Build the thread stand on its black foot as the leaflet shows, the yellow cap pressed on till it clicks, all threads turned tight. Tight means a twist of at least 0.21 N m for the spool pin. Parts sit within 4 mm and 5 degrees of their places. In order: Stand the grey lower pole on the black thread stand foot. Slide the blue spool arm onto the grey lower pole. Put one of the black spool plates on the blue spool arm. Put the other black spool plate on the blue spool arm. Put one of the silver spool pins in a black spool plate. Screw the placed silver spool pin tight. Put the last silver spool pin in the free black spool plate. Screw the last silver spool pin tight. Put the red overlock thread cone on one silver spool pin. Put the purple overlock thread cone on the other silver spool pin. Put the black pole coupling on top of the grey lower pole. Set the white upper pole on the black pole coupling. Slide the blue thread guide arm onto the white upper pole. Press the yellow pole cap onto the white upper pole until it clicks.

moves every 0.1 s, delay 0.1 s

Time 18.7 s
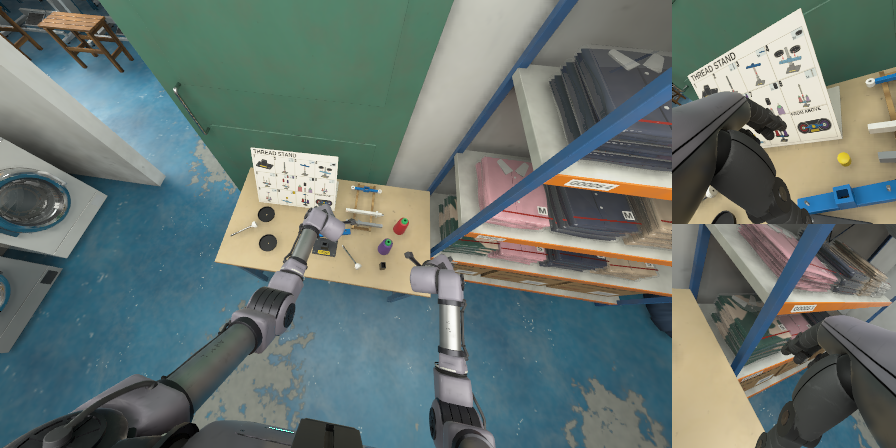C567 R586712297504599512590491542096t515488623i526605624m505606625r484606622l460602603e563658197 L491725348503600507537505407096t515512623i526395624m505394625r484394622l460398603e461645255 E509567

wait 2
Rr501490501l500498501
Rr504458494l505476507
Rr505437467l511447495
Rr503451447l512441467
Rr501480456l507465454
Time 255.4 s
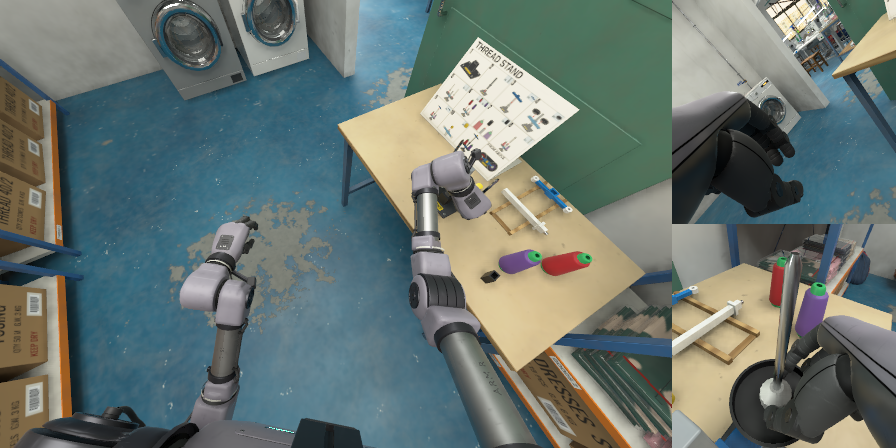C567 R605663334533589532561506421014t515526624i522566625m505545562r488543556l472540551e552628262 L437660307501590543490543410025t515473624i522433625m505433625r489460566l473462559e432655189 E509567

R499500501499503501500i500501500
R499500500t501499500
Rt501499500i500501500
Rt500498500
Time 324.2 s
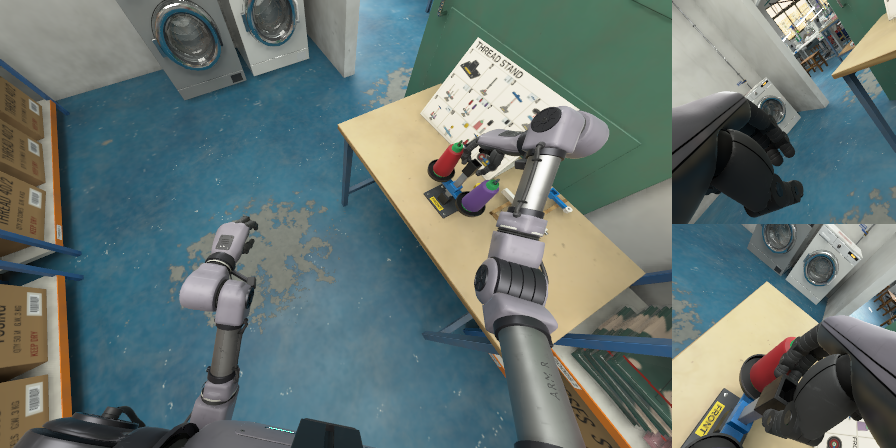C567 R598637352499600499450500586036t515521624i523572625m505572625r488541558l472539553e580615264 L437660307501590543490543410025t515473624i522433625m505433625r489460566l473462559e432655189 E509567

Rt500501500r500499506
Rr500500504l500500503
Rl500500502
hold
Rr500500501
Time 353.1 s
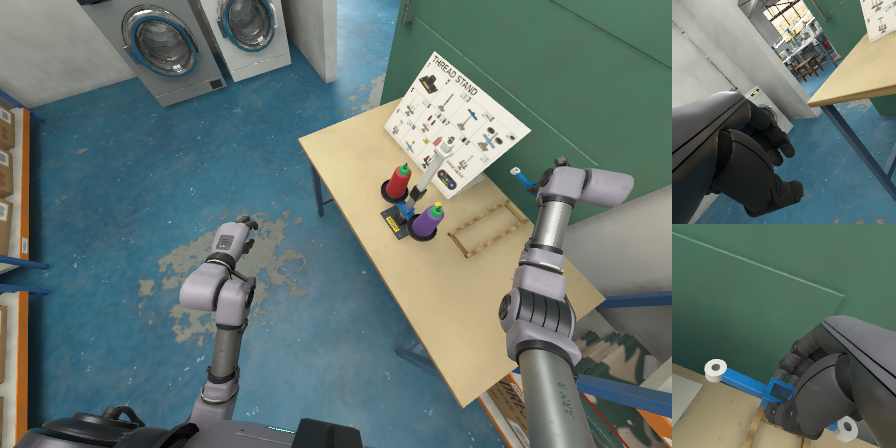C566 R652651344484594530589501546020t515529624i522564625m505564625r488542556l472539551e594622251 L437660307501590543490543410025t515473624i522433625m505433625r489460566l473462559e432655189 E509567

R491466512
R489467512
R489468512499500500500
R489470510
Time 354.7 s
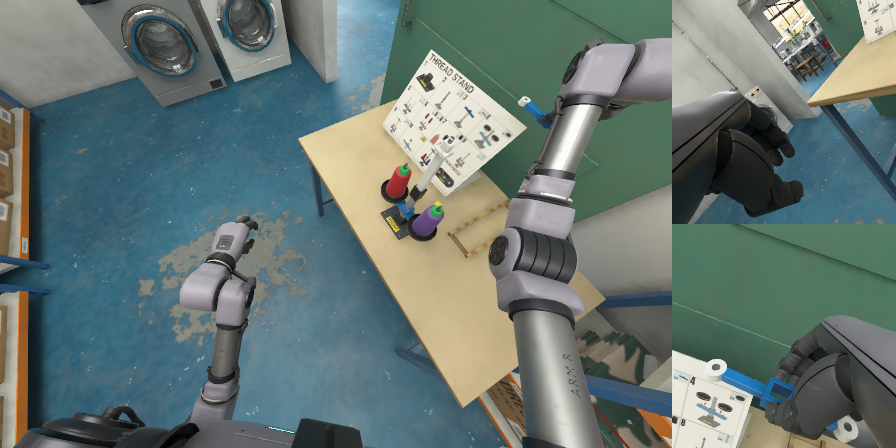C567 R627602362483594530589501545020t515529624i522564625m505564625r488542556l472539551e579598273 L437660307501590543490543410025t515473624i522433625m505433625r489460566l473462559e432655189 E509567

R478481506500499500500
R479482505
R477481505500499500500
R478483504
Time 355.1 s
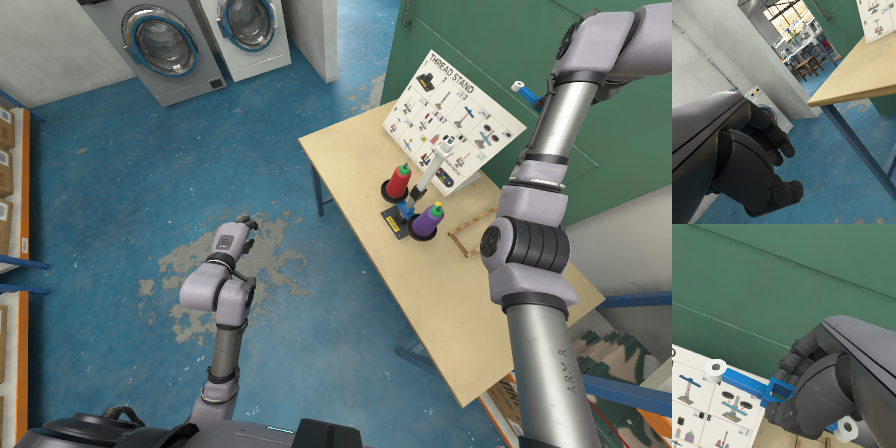C567 R617594364483594530589501546020t515529624i522564625m505564625r488542556l472539551e574593276 L437660307501590543490543410025t515473624i522433625m505433625r489460566l473462559e432655189 E509567

R478484503500499500500
R478484503
R478485503500499500500
R477484502
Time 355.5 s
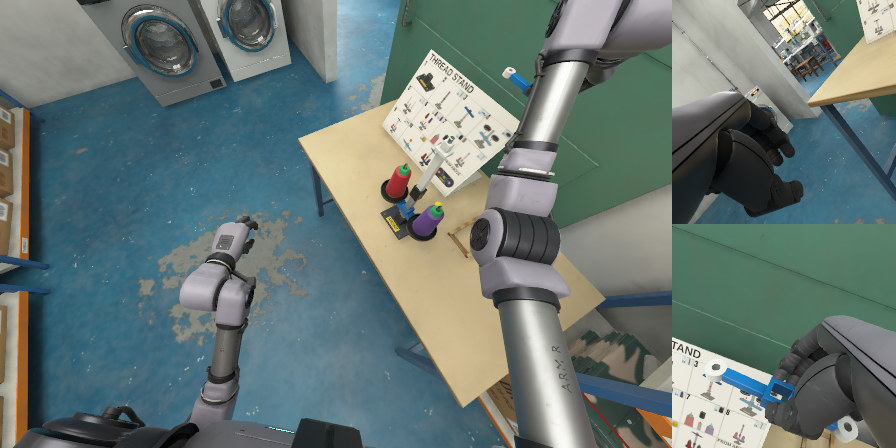C567 R607586366483594530588501547020t515529624i522564625m505564625r488542556l472539551e568590279 L437660307501590543490543410025t515473624i522433625m505433625r489460566l473462559e432655189 E509567

R477484502500499500500
R476484502
R477485502500499499500
R479487503
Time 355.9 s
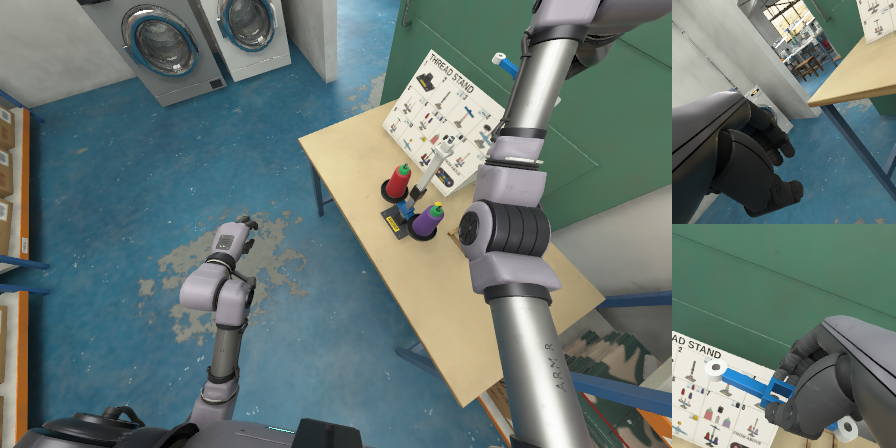C567 R596579366483594530588500548020t515529624i522564625m505564625r488542556l472539551e562586280 L437660307501590543490543410025t515473624i522433625m505433625r489460566l473462559e432655189 E509567

R482489502
R490493501
hold
R500500500
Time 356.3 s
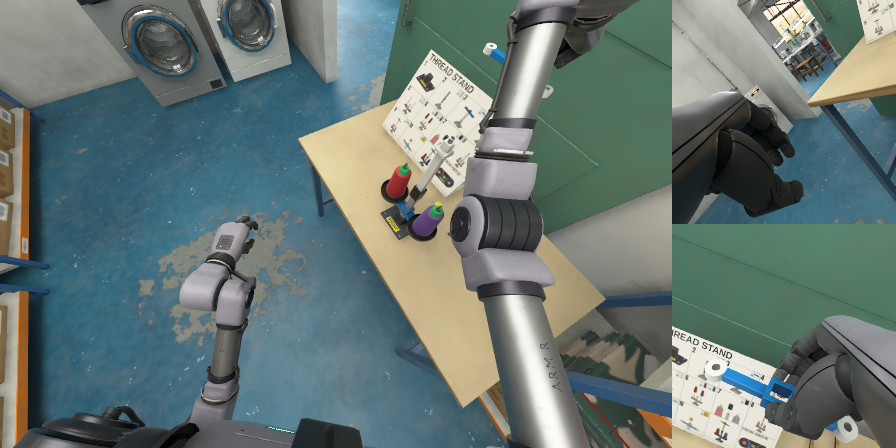C567 R590576367484594530587500549020t515529624i522564625m505564625r488542556l472539551e557583281 L437660307501590543490543410025t515473624i522433625m505433625r489460566l473462559e432655189 E509567

hold
B499501500
B494505500
B483512500
B471520500
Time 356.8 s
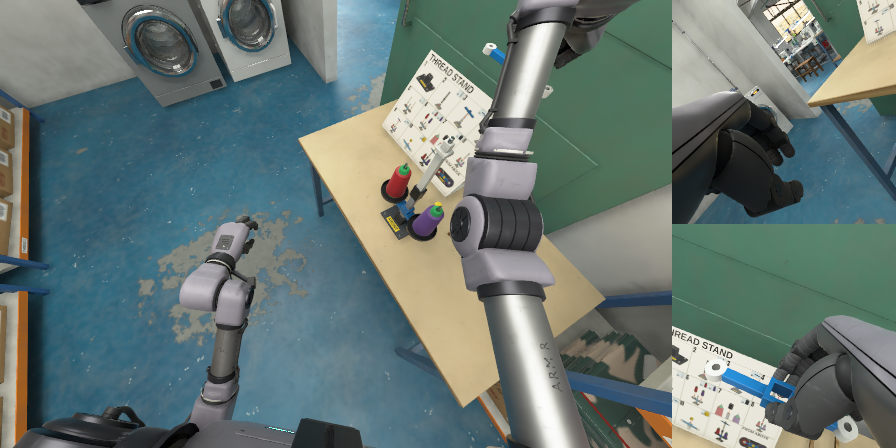C566 R590575367484594530587500549020t515529624i522564625m505564625r488542556l472539551e557583281 L437660308501590543490543410025t515473624i522433625m505433625r489460566l473462559e432655189 E509567

B462527500
B456531500
B452534500
B453534500
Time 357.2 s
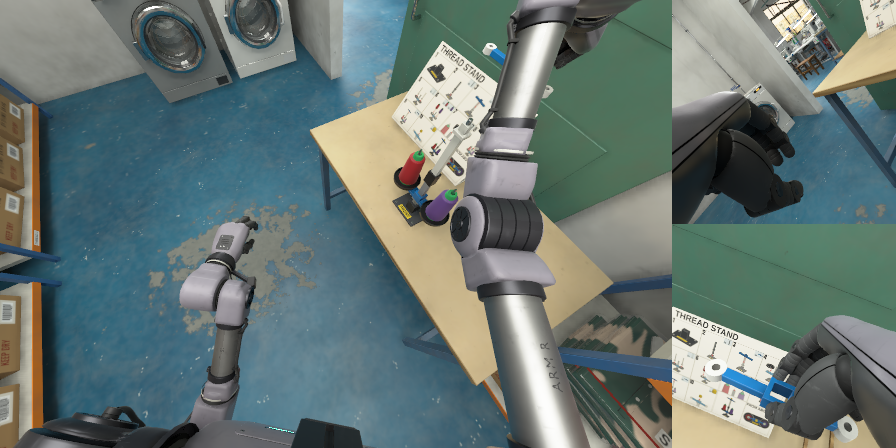C567 R590576367483594529587500549020t515529624i522564625m505564625r488542556l472539551e557583281 L437661307501590543490543410025t515473624i522433625m505433625r489460566l473462559e432655189 E509567

B457531500
B463526500
B471520500
B483512500
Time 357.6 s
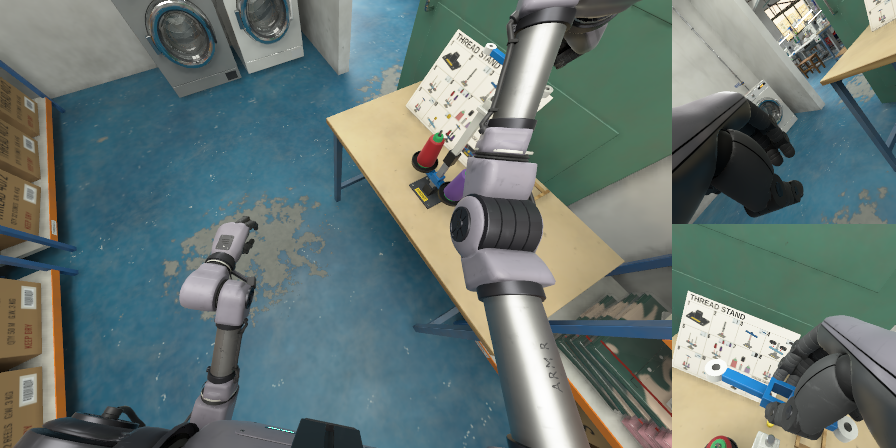C567 R590576367484594530587500549020t515529624i522564625m505564625r488542556l472539551e557583281 L437660307501590543490543410025t515473624i522433625m505433625r489460566l473462559e432655189 E509567

hold
hold
hold
hold
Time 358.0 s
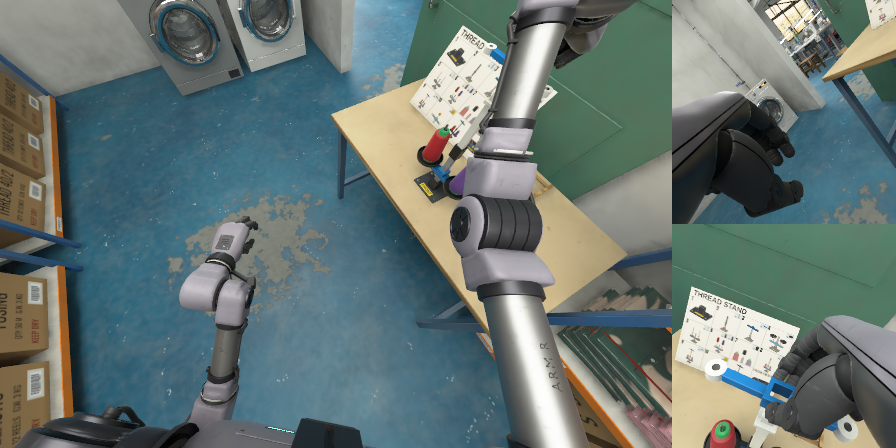C567 R590576367484594530587500549020t515529624i522564625m505564625r488542556l472539551e557583281 L437660307501590543490543410025t515473624i522433625m505433625r489460566l473462559e432655189 E509567

hold
hold
hold
hold
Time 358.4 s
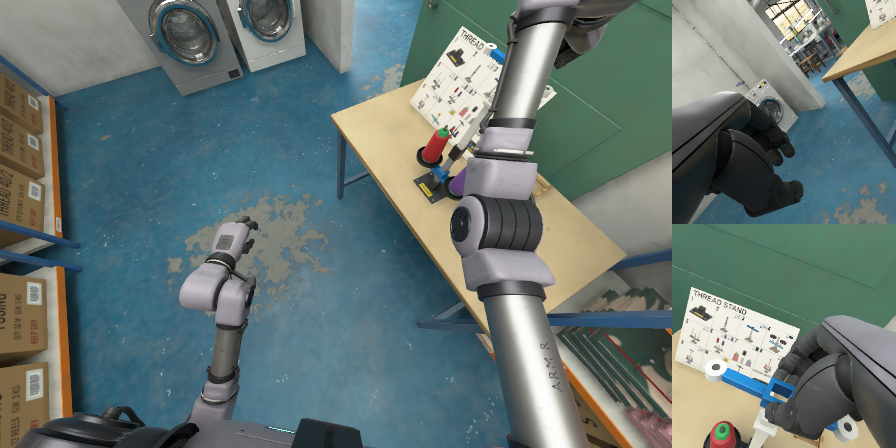C567 R590576367484594530587500549020t515529624i522564625m505564625r488542556l472539551e557583281 L437660307501590543490543410025t515473624i522433625m505433625r489460566l473462559e432655189 E509567

hold
R500504500
R501508500
R501509500500501500500
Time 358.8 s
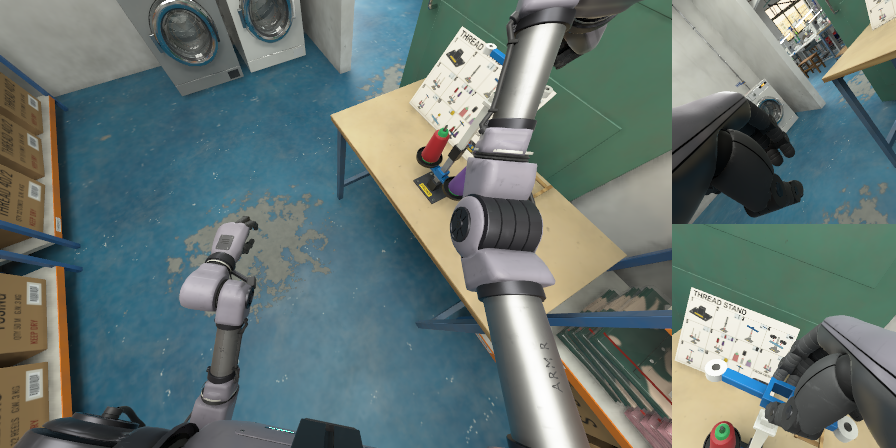C567 R590576367484594530587500549020t515529624i522564625m505564625r488542556l472539551e557584281 L437660307501590543490543410025t515473624i522433625m505433625r489460566l473462559e432655189 E509567

R501507500
R500504500
R500502500
hold
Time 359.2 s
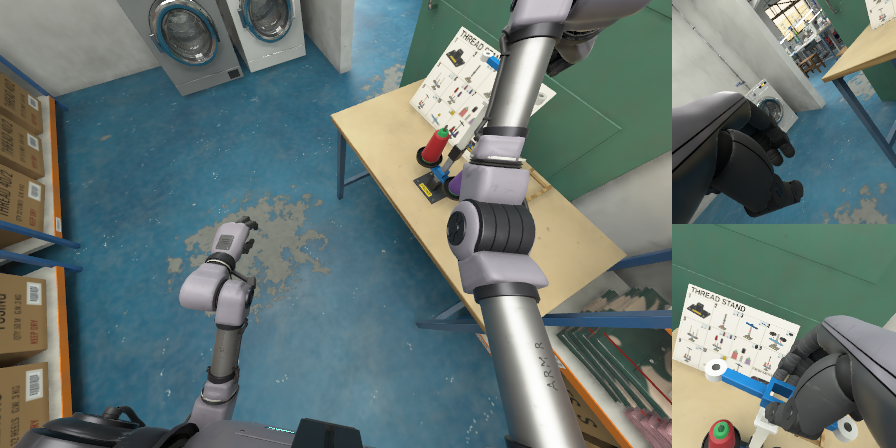C567 R591580367484594530588500548020t515529624i522564625m505564625r488542556l472539551e557586281 L437660307501590543490543410025t515473624i522433625m505433625r489460566l473462559e432655189 E509567

hold
hold
R500504500500499500500
R500508500
R500510500500499499500
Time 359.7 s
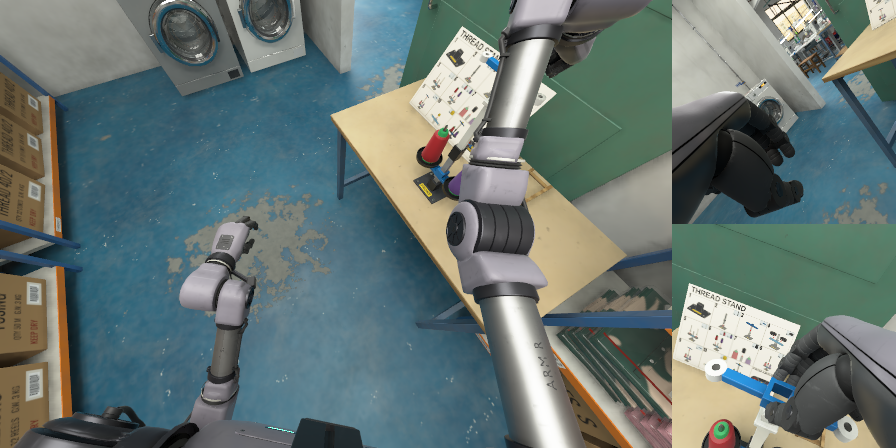C567 R591580367484594530587500549020t515529624i522564625m505564625r488542556l472539551e557587281 L437660307501590543490543410025t515473624i522433625m505433625r489460566l473462559e432655189 E509567

R500508500500499499500
R500505500
R500502500
hold
